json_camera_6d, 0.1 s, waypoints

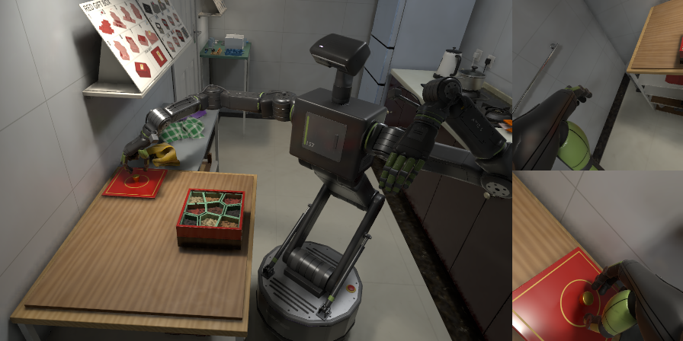R -453 -5 1313, -3 84 54, -98 9 -18, 38, tips 15 20 125, 24 73 125, 6 73 125, -10 40 66, -21 39 59. L 349 15 851, -3 84 54, 67 -38 64, 96, tips 15 30 113, 21 -123 113, 4 -124 114, -12 -124 110, -29 -119 91. Base. Camera 798, 4 -84 -54
{"right": {"position": [-0.453, -0.005, 1.313], "rotation": [0.200, 0.538, -0.819, -0.979, 0.086, -0.183], "gripper": 0.038, "thumb": [0.015, 0.020, 0.125], "index": [0.024, 0.073, 0.125], "middle": [0.006, 0.073, 0.125], "ring": [-0.010, 0.040, 0.066], "little": [-0.021, 0.039, 0.059]}, "left": {"position": [0.349, 0.015, 0.851], "rotation": [-0.745, -0.378, 0.550, 0.666, -0.384, 0.639], "gripper": 0.096, "thumb": [0.015, 0.030, 0.113], "index": [0.021, -0.123, 0.113], "middle": [0.004, -0.124, 0.114], "ring": [-0.012, -0.124, 0.110], "little": [-0.029, -0.119, 0.091]}, "base": [0.000, 0.000, 0.000]}

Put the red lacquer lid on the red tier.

{"right": {"position": [-0.466, 0.002, 1.315], "rotation": [0.216, 0.538, -0.814, -0.975, 0.083, -0.204], "gripper": 0.038, "thumb": [0.015, 0.020, 0.125], "index": [0.024, 0.073, 0.125], "middle": [0.006, 0.073, 0.125], "ring": [-0.010, 0.040, 0.065], "little": [-0.021, 0.039, 0.059]}, "left": {"position": [0.350, 0.015, 0.851], "rotation": [-0.745, -0.378, 0.550, 0.667, -0.384, 0.639], "gripper": 0.096, "thumb": [0.015, 0.030, 0.113], "index": [0.021, -0.123, 0.113], "middle": [0.004, -0.123, 0.115], "ring": [-0.013, -0.124, 0.111], "little": [-0.029, -0.120, 0.090]}, "base": [0.000, 0.000, -0.001]}
